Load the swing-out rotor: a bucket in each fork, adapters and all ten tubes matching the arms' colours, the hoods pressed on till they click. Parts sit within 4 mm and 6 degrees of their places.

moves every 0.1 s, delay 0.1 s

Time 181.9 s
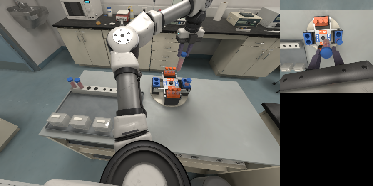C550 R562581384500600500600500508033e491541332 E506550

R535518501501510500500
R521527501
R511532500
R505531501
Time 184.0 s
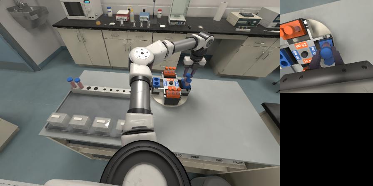C550 R578619385499600500600501492033e501560338 E506550

hold
hold
hold
R500501500499500500513
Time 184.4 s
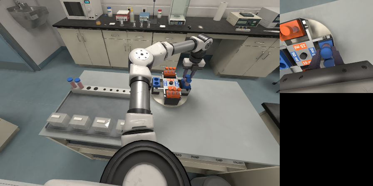C550 R578621385500600500600500493033e501560338 E506550

hold
R500501499500500500500
hold
hold
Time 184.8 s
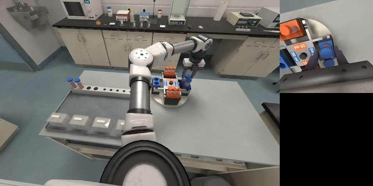C550 R578621384500600500600500493046e501561338 E506550

hold
R500494500
R500484500
R500478500
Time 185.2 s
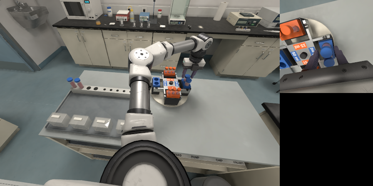C550 R578619384500600500600500493046e501560338 E506550

R501478500
R500485500
R500493500
hold
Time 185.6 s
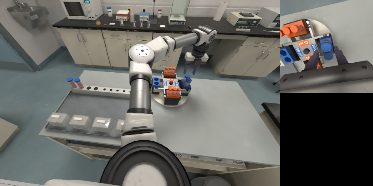C550 R578612384500600500600500493046e501556338 E506550

hold
hold
B499501505
B498503519
B496505536
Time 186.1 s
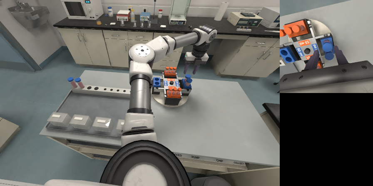C550 R578612384500600500600500492046e502556338 E506550

B495507549
B494508553
R500500500 B495507546
B497505530
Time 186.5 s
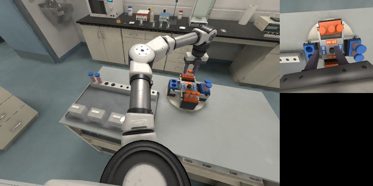C550 R578612385500600500600500493046e505556338 E506550

B499502512
hold
hold
hold
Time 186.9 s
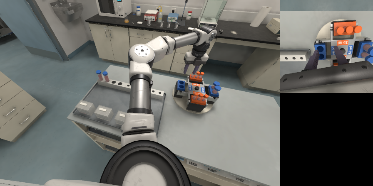C550 R578612385500600500600500492046e501556338 E506550

hold
hold
hold
R484500501500496500510
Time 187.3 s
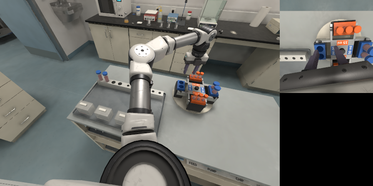C550 R578612385500600500600500493046e501556338 E506550

R467501503500491500500
R454501505500487500500
R450501505500486500500
R447502505500486500500
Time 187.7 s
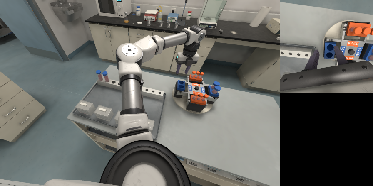C550 R567612386500600500600500504046e491555337 E506550

R447502505499485500500
R447502505499485500500
R448501505500485500500
R447501505500485500500
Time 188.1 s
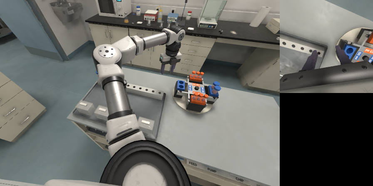C550 R541613388500600500596500528056e473554332 E506550

R447501505500486500500
R447502505499486500500
R447502505499485500500
R447502505500485501500
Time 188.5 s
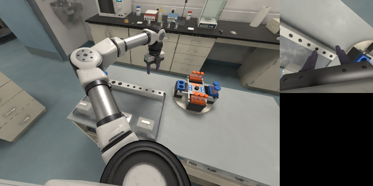C550 R518613390501600499587500548056e458553325 E506550

R447501505500486501500
R447501505500486500500
R447502505500485500500
R447502504500485500500
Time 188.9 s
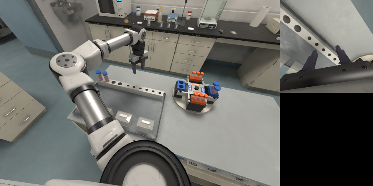C550 R496614392500600500575500566056e448553317 E506550

R447502505500486500500
R447502505500486500500
R447501505500485500500
R447501505500485501500
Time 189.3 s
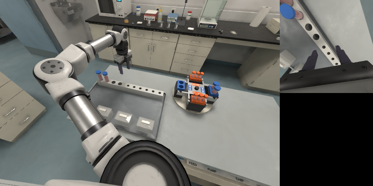C550 R473615394501600500559500581056e440553311 E506550

R447502504500485501500
R448502504500486500500
R449501505500486500500
R458501504500488500500
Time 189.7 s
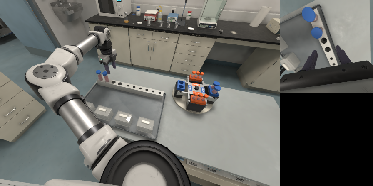C550 R453615396501600500542500591056e436555307 E506550

R468501502500491500500
R483501501500495501500
hold
R500500501
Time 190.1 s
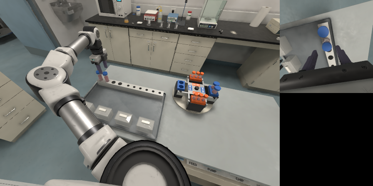C550 R439616397501600499529500596056e436557307 E506550

hold
R500502500
R501510500
R501520501501501500500
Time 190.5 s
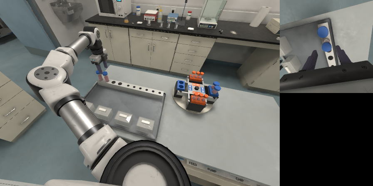C550 R439617397500600500529500596056e436557307 E506550

R500523501
R499520500
R500512500
hold
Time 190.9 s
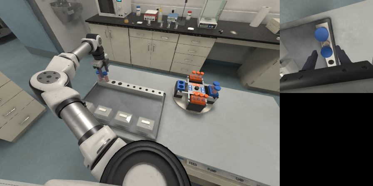C550 R439625397500600500530500595056e435560307 E506550

hold
R500500500500500500460
R500500500500500500460
R500500500500500500460
hold
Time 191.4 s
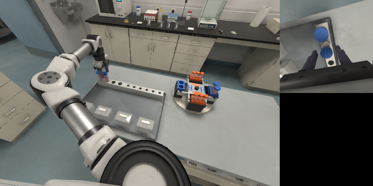C550 R440626398500600500530499595053e434561307 E506550

R500500500500500500460
R500500500500500500466
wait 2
R500486500
R500472500
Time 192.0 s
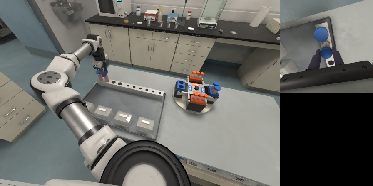C550 R440626398500600500530499595033e434561307 E506550

R500464500
R502464499
R505464499
R509466498
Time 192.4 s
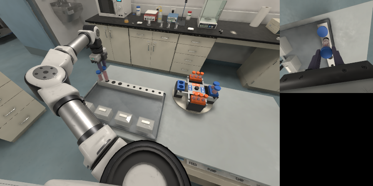C550 R440612397500600501530499595033e436555307 E506550

R517470496500505500500
R526476495500510500500
R537484492499514500500
R546491491499517500500e502495499
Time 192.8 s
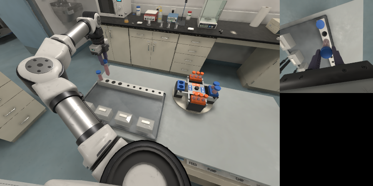C550 R447600396500600501537499593033e438548306 E506550

R552496490500519500500
R554498489500519500500
R554499489500518500500
R554499489500518499500
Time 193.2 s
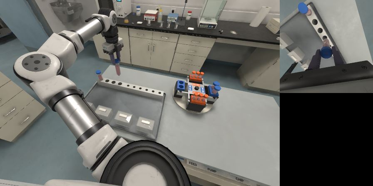C550 R468597392500600500560500580033e439546306 E506550

R554499489499519499500
R554498489499519500500
R555498489500518500500
R555499489500518500500
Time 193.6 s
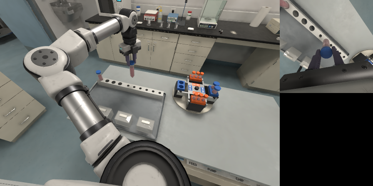C550 R488597387500600500577500563033e444544310 E506550

R554499489500518500500
R554499489500519500500
R555499489500519500500
R555499488499518500500
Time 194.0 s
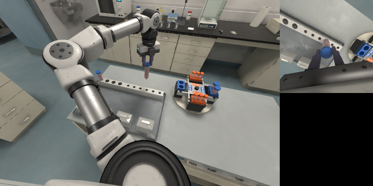C550 R514596382499600500593501537033e452543317 E506550

R554499488500518500500
R554498489500518499500
R554498489500519499500
R554499489500519500500
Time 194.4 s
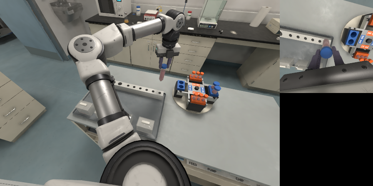C550 R537596377499600500599501510033e465543325 E506550

R554499489500518500500
R551500489500517500500
R539505491500514500500
R525509494500509500500
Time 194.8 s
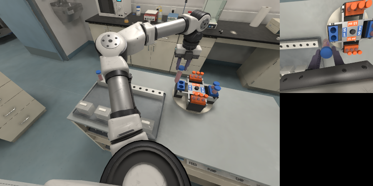C550 R560595373499600499599501483033e481544331 E506550

R512507498
R504503500
hold
hold
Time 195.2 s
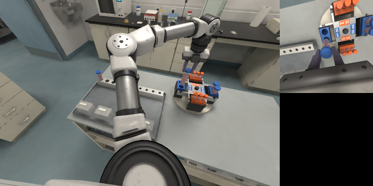C550 R567598371499600499597501475033e486546333 E506550

R500507499500501499500
R500514499
R499518500500500499500
R499519500
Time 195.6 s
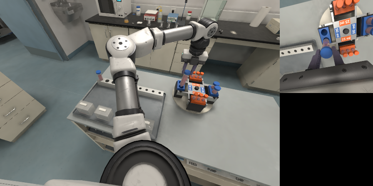C550 R567601371500600500597500474033e485547333 E506550

R500522500e497514504
R501526500
R500529500
R500529500
